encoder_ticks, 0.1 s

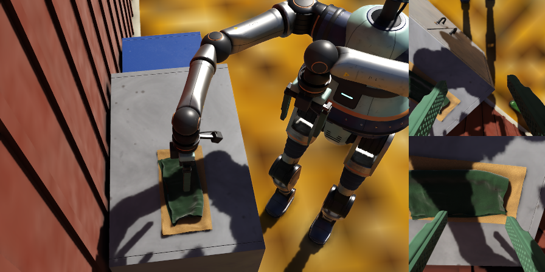R joints 90 29 -84 54 -96 90 -108, 604 -260 147, 9 0 -100, 74 67 7, 78. L joints 126 0 -97 69 126 -97 69, 408 -41 343, 0 0 -100, 0 100 0, 80. Torso joints 427. Camera 1048 126 1178, -46 -33 -82, -58 81 0
3068,2381,1090,2657,960,3068,818,78,3479,2054,947,2831,3478,941,2828,80,427

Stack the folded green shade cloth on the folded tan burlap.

3087,2441,1097,2749,990,3138,850,80,3479,2053,947,2830,3478,941,2828,80,427
